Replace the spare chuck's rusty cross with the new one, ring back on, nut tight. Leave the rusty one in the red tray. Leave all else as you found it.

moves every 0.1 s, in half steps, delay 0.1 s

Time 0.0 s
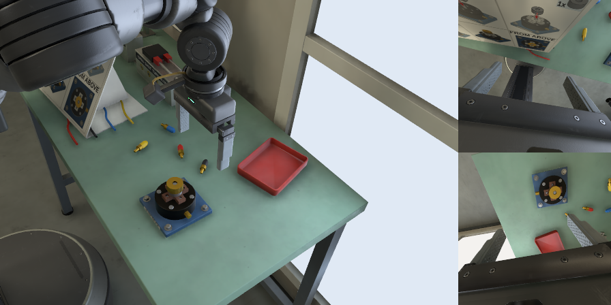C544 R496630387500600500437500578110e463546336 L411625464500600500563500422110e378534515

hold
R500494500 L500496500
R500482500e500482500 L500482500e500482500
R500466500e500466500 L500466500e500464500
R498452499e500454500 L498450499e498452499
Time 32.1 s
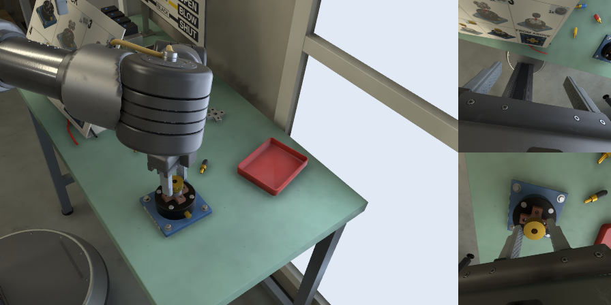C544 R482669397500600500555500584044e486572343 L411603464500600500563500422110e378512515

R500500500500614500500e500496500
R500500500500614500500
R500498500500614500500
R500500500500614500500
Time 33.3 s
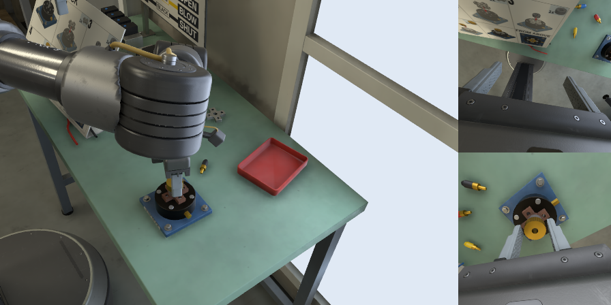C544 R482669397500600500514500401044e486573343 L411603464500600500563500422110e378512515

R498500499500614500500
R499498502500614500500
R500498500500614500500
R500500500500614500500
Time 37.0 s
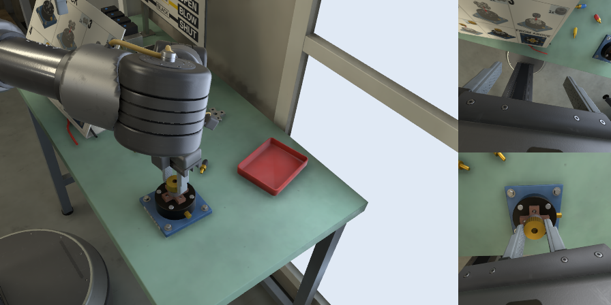C544 R482669397500600500580500440035e486572343 L411603464500600500563500422110e378512515

R499500502500384500500
R499500502500386500500e501494502
R499500502500386500500
R499500502500384500500
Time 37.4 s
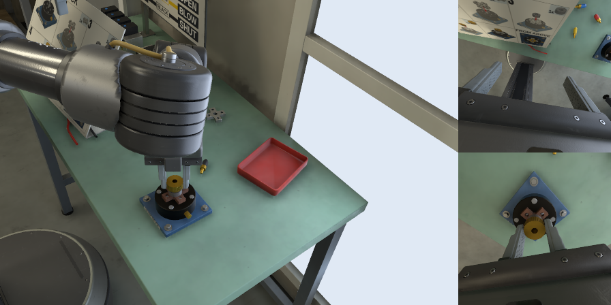C544 R482669397500600500598500518035e486572343 L411603464500600500563500422110e378512515

R499500502500388500500
R500500500500386500500
R500498500500384500500e500494500
R500498500500392500500
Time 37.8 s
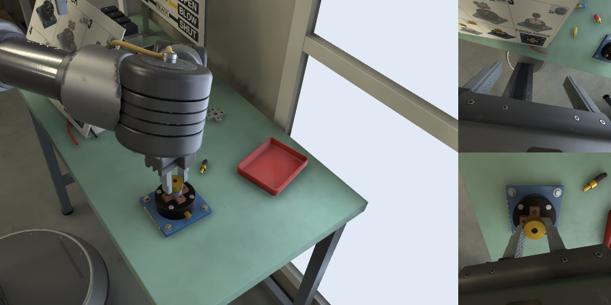C544 R482669397500600500556500583035e486572343 L411603464500600500563500422110e378512515

R499496502500430500500
R500496500500472500500
R500496500
hold
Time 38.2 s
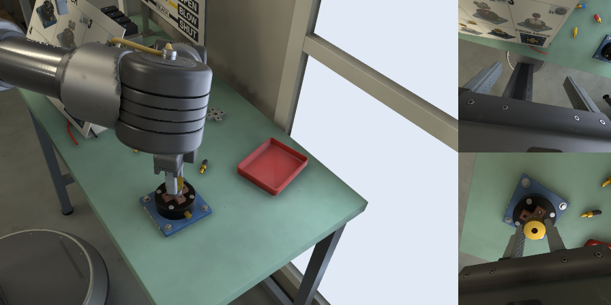C544 R482668397500600500517500599035e486572343 L411603464500600500563500422110e378512515

hold
hold
R498482499
R498462499
R500438500
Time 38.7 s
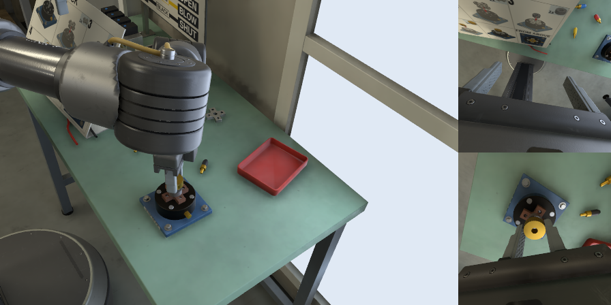C544 R482666397500600500518500598035e486571343 L411603464500600500563500422110e378512515

R500428500500502500500
R506446495500516500500
R510476486500530500500e489488486
R514498481500540500500
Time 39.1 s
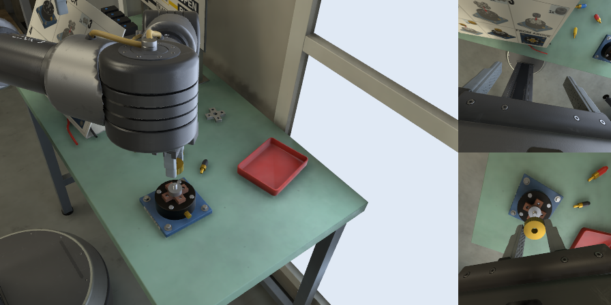C544 R482654396500600500524499597035e484566339 L411603464500600500563500422110e378512515

R517504478500542500500
R517508478500542500500
R517510478500540500500
R514510479500540500500
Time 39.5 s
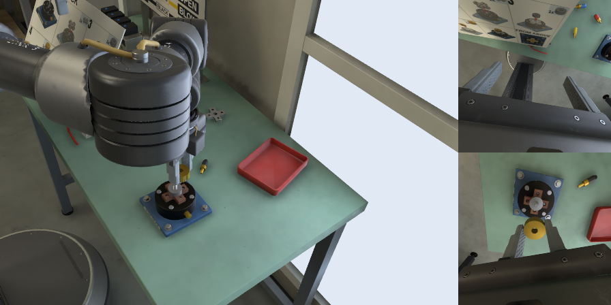C544 R486656391500600500551500586035e482567335 L411603464500600500563500422110e378512515

R514510481500540500500
R514510481498540499500
R514512479498540499500
R514512479500540500500
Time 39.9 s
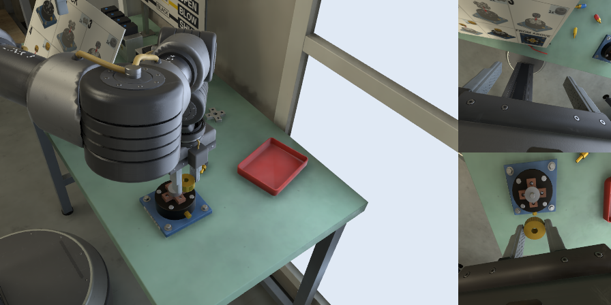C544 R489658387500600500574500568035e480569332 L411603464500600500563500422110e378512515

R514512479500540500500
R514512481501540498500
R514514481501540498500
R514516481500542500500
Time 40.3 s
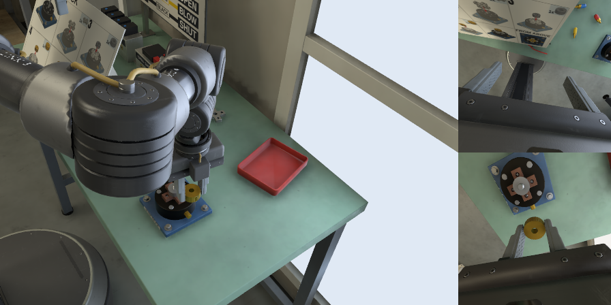C544 R492661383501600500590500544035e478572329 L411603464500600500563500422110e378512515

R513516483500540500500e495502490
R513516483500540500500e495500494
R513516483500540500500
R513516485500540500500
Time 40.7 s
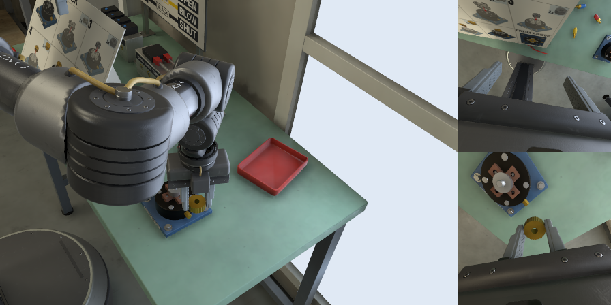C544 R495664379500600500599500516035e477573327 L411603464500600500563500422110e378512515

R511518484500542500500
R510520486501540498500
R508522488500540500500
R507522490500540500500
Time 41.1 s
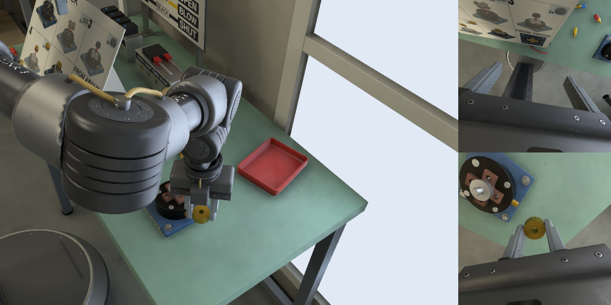C544 R497669376500600500599500487035e476574326 L411603464500600500563500422110e378512515

R507524492500540500500
R507524492501540498500
R504522495500540500500
R503520497500540500500
